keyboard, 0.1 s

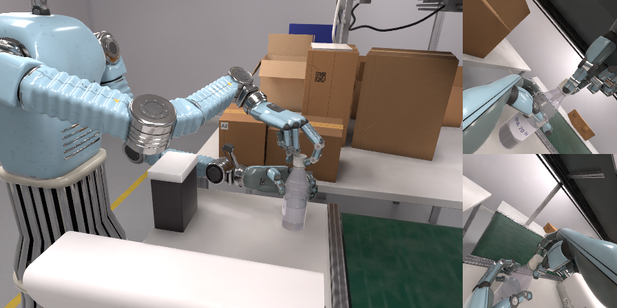R 172 345 780, 11 99 -12, 78 -16 -61, 34, tips 11 65 128, 26 117 128, 7 114 127, -10 64 58, -22 62 51. L 176 432 777, 26 0 -97, -97 0 -26, 62, tips 16 -43 129, 25 -122 128, 6 -122 128, -11 -123 123, -27 -119 106. Camera 542, 1 40 92, 100 -2 0

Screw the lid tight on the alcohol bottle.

R> z14 thumb 1 5 1 index 0 -4 0 middle 0 -3 1 ring 0 -1 6 little -1 -1 -1 L> x15
